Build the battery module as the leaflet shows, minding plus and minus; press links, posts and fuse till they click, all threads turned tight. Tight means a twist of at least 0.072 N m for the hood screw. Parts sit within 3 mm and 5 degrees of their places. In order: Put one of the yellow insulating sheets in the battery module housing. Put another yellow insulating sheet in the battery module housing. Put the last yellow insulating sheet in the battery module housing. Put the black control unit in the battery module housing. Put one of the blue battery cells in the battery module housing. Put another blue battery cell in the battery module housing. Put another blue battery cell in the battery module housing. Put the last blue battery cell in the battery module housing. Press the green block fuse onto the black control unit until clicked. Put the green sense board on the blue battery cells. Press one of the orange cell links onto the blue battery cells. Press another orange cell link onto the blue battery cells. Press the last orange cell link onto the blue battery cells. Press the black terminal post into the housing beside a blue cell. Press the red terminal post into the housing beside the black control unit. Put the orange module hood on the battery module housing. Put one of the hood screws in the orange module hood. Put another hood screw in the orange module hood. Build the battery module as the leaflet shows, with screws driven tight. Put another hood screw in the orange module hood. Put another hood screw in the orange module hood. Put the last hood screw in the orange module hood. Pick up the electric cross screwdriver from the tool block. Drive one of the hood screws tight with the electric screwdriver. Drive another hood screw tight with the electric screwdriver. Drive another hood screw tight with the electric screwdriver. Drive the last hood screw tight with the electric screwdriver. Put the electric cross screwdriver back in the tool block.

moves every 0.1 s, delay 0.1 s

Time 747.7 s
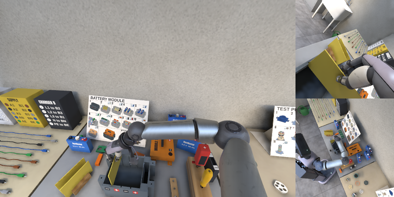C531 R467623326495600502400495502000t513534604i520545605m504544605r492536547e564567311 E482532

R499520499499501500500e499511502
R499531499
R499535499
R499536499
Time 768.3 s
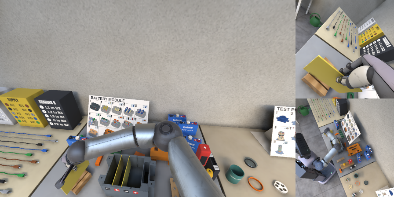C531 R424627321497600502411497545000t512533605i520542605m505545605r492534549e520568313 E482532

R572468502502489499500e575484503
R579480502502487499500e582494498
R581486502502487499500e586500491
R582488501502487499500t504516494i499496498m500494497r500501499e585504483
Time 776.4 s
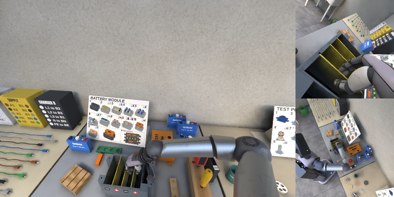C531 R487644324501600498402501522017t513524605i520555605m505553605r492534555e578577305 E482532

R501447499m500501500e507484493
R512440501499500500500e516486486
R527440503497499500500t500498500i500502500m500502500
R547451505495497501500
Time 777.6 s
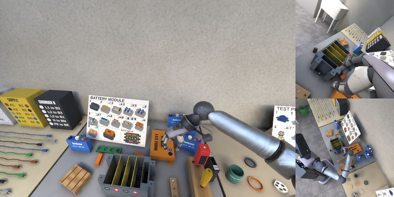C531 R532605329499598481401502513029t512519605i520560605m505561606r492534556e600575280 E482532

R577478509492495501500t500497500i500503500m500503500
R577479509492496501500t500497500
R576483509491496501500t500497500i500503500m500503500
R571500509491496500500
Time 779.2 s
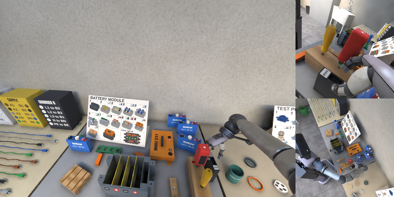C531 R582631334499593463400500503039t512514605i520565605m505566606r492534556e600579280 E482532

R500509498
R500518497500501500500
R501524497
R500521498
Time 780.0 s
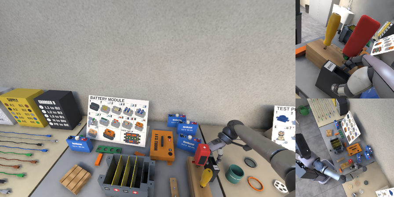C531 R582640333499593463400500504039t512514605i520565605m505566606r492534556e599580281 E482532

Rt500506500m500494500
Ri500495500
Rt500505500i500494500m500494500
Rt500504500i500495500m500494500
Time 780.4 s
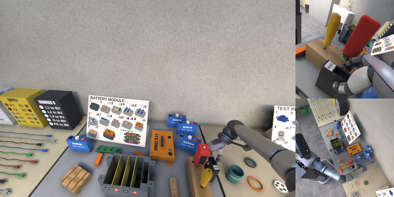C531 R582640333499593463400500504030t512518605i520561605m505560606r492534556e599580281 E482532

Rt500504500i500494500m500494500
Rt500504500i500494500m500494500
Rt500499500i500494500m500499500
Rt501509498i499496499m500495498r500500499
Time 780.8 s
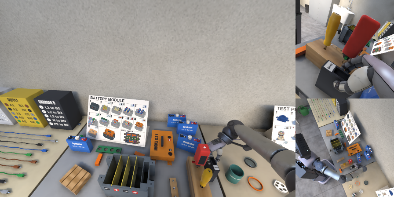C531 R582640333498593463400500504021t512521605i520554606m505555606r492534556e599580281 E482532

Rt502520494i499493497m500492496r500500498
Rt503528489i498490495m499488494r500500497
Rt503526490i498489496
Rt503526490i498487495m499487494r500500498
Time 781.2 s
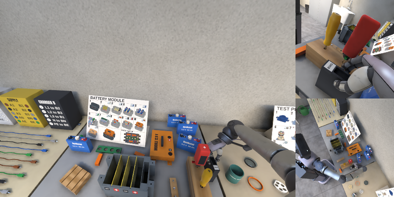C531 R582640333499593463400500504018t513523604i520554605m505554605r492534553e599580281 E482532

Rr500500498
Rr500500498
hold
Ri498487496r500500498
R499491499
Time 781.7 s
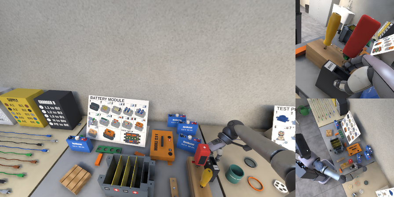C531 R582640333499593463400500504018t513523604i520554605m505554605r492534551e599580281 E482532

R499479499
R499460499r500501498
R499441499
R499427499
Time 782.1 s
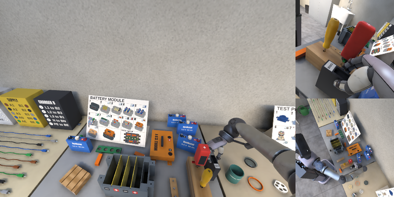C531 R582636333498593463400500504018t513523604i520554605m505554605r492534549e600579279 E482532

R499420499
R499428499t502525491r500501499
R499447499
R499465499
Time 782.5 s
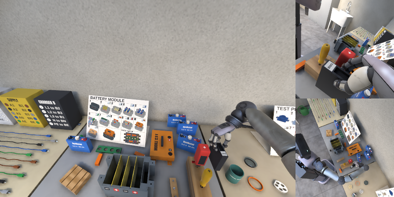C531 R582610333498593463400500505018t513523604i520554605m505554605r492535548e601576278 E482532

R499475499
R499478499
R497478499
R497478500e496489504
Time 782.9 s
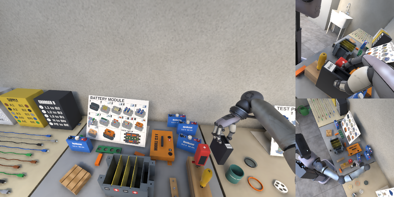C531 R582600333498593463400500505018t512523604i520554605m505554605r492535547e600574279 E482532

R498478500e496482502
R493467498e496471500
R485450496e492458498
R468442493502501500500
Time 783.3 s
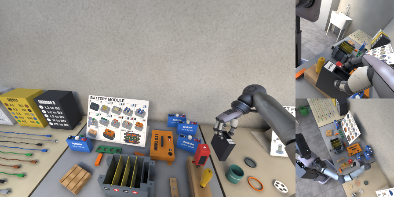C531 R582594334498593462400500504018t512523604i520554605m505554605r492536547e599569280 E482532

R450450490
R434471487502502499500e501498497
R426492487502502499500e503510500
R422508486503502500500
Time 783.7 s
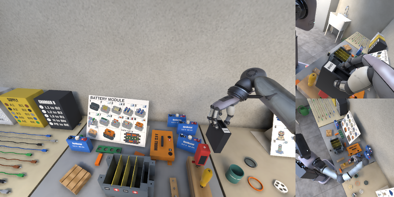C531 R567576331498593464400500505018t512523604i520554605m505554605r492536547e598559279 E482532

R421516486503502500500
R421520486503502501500
R421521486503502501500
R421522486503502501500
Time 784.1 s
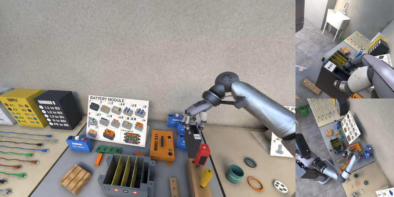C531 R545579328499594467400501507018t512523604i520554605m505554605r492536547e597561280 E482532

R421522487503503501500
R423525487503503500500
R426530487503502500500
R441541490
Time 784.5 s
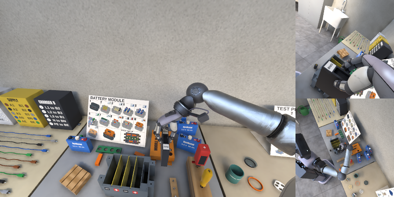C531 R516588323498595470400501510018t512523604i520554605m505554605r492536547e592554285 E482532

R462554493502501501500
R482556497
R494547499
R498530499
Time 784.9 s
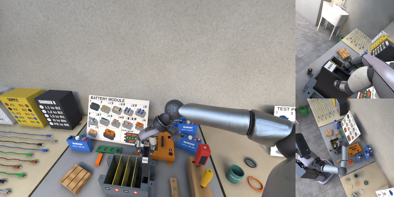C531 R501604321498596472401501511018t512523604i520554605m505554605r492536547e585551291 E482532

hold
hold
R499500499
hold
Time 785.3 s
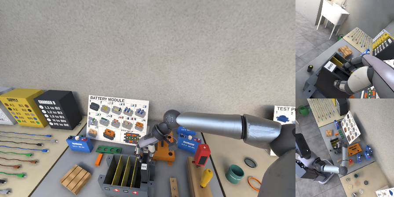C531 R500612321498596473401501511018t512523604i520554605m505554605r492536547e585553293 E482532

hold
hold
R499501499501501500500
R499503499501502500500
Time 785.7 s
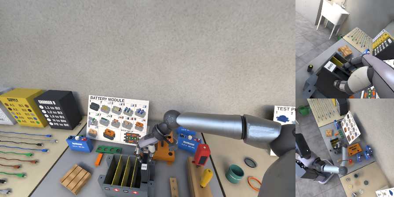C531 R500612321497596473401501511018t512523604i520554605m505554605r492536547e585553293 E482532

R499504499
R499505499501501500500
R499505499
R499505499
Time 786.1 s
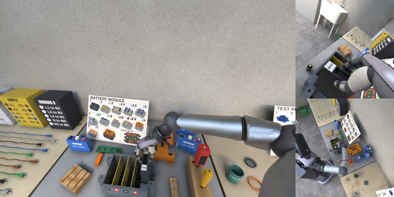C531 R500613321497596474401500513018t512523604i520554605m505554605r492536547e585554293 E482532

R499503498499500500500
R499503499497500500500
R499502501496500501500
R500503503495500501500
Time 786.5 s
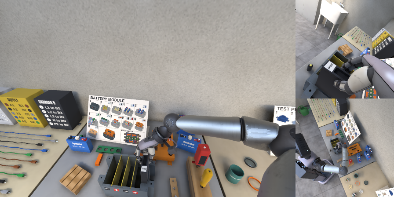C531 R500615321497596472401500513018t512523604i520554605m505554605r492536547e585554293 E482532

R500503505494500501500
R500504505
R499504505496500500500
R499504504497500500500
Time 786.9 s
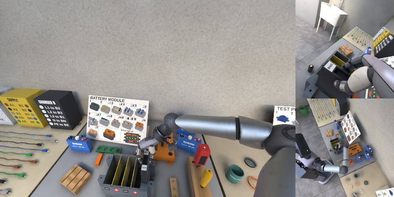C531 R500617322496594466401500513018t512523604i520554605m505554605r492536547e584556295 E482532

hold
hold
hold
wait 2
R500508499
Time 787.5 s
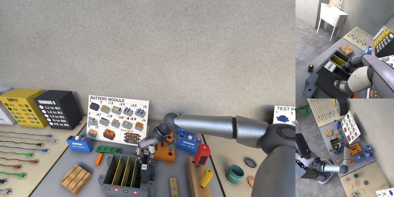C531 R500618323496593464401500513018t512523604i520554605m505554605r492536547e583556296 E482532

R500518498501500499500
R500528498
R499532499
R499533499
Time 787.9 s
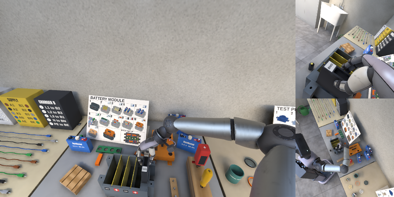C531 R500623323496593465401501513018t512523604i520554605m505554605r492536547e582558297 E482532

R499532500
R499527499
R499520499
R499511499
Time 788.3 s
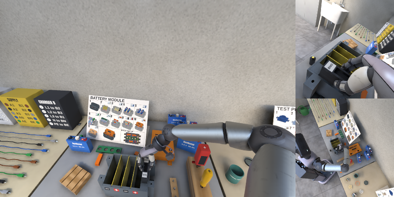C531 R500634323496594465401501513018t512523604i520554605m505554605r492536547e580561300 E482532

hold
Rt504526490m500488495r499501500
hold
hold
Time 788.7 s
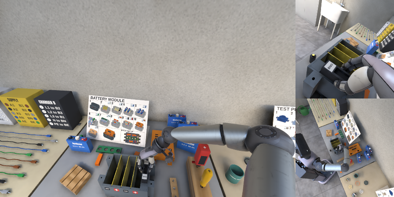C531 R500637323496594465401501513018t512523604i520554605m505554605r492536547e580562301 E482532

Rt502520493i499490497m499491497
Rt502516495i499492497m499493498
Rt501512497i499494498m499495499
Rt501510498i499495499m499496500
Rt501509498i500496499m499497500
Rt501506499i500497500m500498500
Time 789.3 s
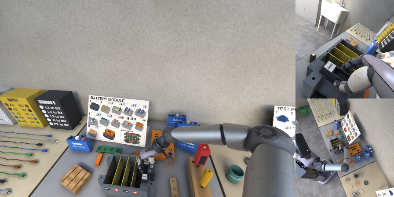C531 R500637323496594465401501513020t512522605i520554605m505554605r491536547e580562301 E482532

Rt500503500i500499500m500499500
Rt500500499i500501500m500501500
Rt500499500i500502500m500503500
Rt500498500i500504500m500504500
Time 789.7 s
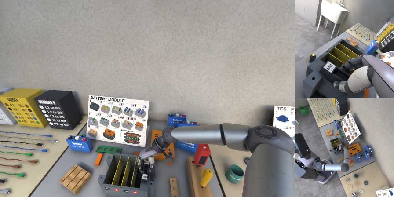C531 R500637323496594465401501513021t512520605i520554606m505554605r491536547e580562301 E482532

Rt500496500i500505500m500505500
Rt501496500i500505500m500508501r500499504
Rt501498500m500508501r501498505
Ri500502500m500504500r501498506
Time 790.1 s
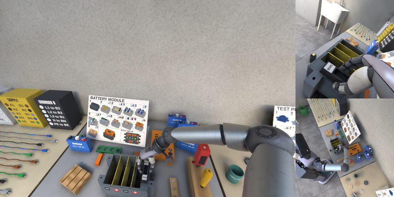C531 R500637323496594465401501513030t512517605i520559606m505559605r491536548e580562301 E482532

Rm500500499r500499505
Rt500501500m500499500
Rm500499500
hold
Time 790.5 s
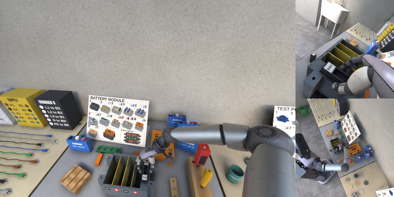C531 R500637323496594465401501513033t513517605i520561606m505562605r491534555e580562301 E482532

hold
R500488499
R500476500i500501500
R503468503500502499500
R508469509501505498500t500499500m500501500
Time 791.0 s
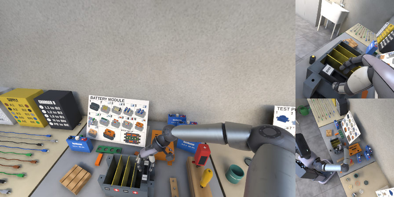C531 R500633323496594465401501513032t513517605i520562606m505562605r491534555e580561300 E482532

R517477519502510496500
R527486529503516494500t500498500i500502500m500502500e513495486
R538494542505523492500e514496485
R546498551506528490500t500497500i500503500m500502500e513496486
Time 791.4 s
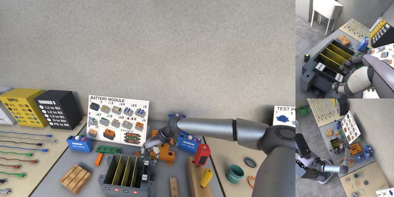C531 R507625330496595468403505526035t513516605i520563606m505563605r491534555e584557296 E482532

R552499558507532490500t500498500
R554500560507533490500t500497500i500502500m500502500
R555501561507534490500
R555500561507534491500t500498500i500502500m500503500
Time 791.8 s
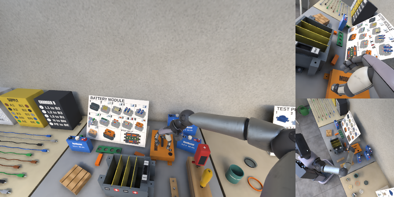C531 R524626350497597476420512559039t512513605i520565606m505565605r491534555e587556292 E482532

R555500561508534492500m500502500
R555500561508535492500t500498500i500503500m500503500
R555501561508535493500
R555501561508535494500t500497500i500502500m500502500e478500519
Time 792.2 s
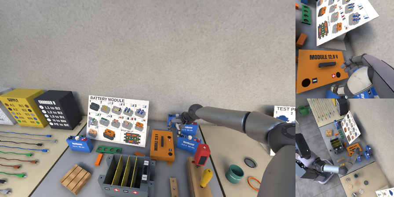C531 R541626368497599484446512583043t512512605i520567606m505568605r491534555e584553293 E482532

R555501561508535495500
R554501560508534496500t500498500i500502500m500502500
R548501554508531496500
R540502546507526497500
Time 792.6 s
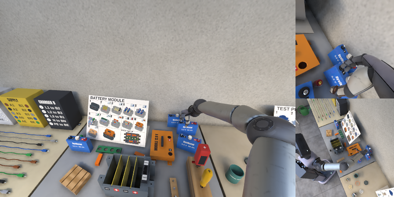C531 R562626391499600494489506599048t512509605i520570606m505570605r491534555e576554300 E482532

R527507533505519498500
R516512520504512499500
R507512509
hold
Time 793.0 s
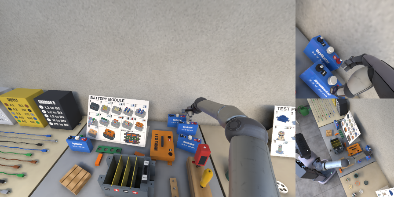C531 R572629402500600499510501599049t512509605i520570606m505571605r491534555e569561307 E482532

hold
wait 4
R500499498
hold
hold
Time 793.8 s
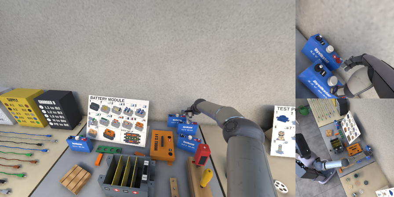C531 R572630402500600500511500599049t512509605i520570606m505571605r491534555e568562308 E482532

hold
R499506497
R499514495
R500521495
R500523497
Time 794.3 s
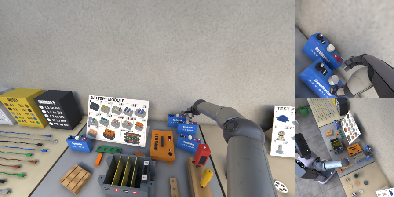C531 R572632402500600500511500599049t512509605i520570606m505571605r491534555e568563308 E482532

R500521498
R499517498
R499510499
hold
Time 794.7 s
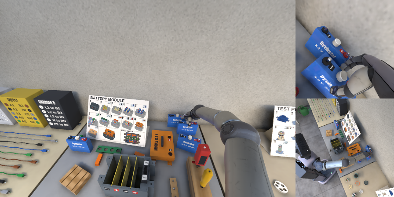C531 R573640401500600500511500599049t512509605i520570606m505571605r491534555e568566309 E482532

hold
Rt500503500i500497500m500496500
Rt500504500i500496500m500495500
Ri500496500m500495500
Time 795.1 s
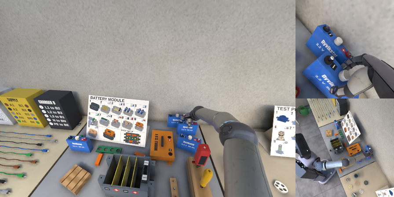C531 R572641401500600500511500599048t512509605i520570606m505570605r491534555e568567309 E482532

Rt500504500i500495500m500495500
Rt500504500i500494500m500495500
Rt500504500i500494500m500495500
Rt500505500i500493500m500495500
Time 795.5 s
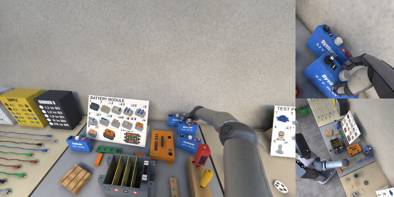C531 R572641401500600500511500599037t512514605i520564606m505563605r491534555e568567309 E482532

Rt500505500i500498500m500499500
Rt501507499i499495499m500497499
Rt502521495i498489497m500491497r500500498
Rt503532489i498482495m499484494
Rt504534486i498481494m499483493r500500498
Rt504535486i498479494m499482493r500500498
Rr500500498
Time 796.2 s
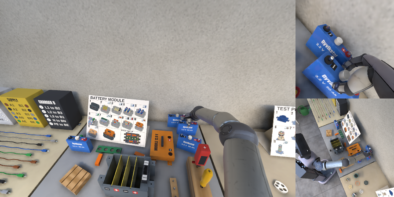C531 R572641401500600500511500599030t513518605i520560606m505561605r491534553e568567309 E482532

Rr500500498
Rr500500498
hold
Rr500501498
hold
Re505503497
R499498498499499500500r500501498e509507496
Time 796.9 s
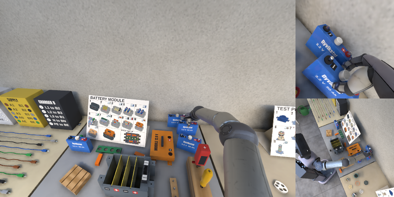C531 R572641401500600500511500599030t513518605i521560606m505560605r491535549e568567309 E482532

Re512510495
Re512511495
Re512512495
R498498498e513515494
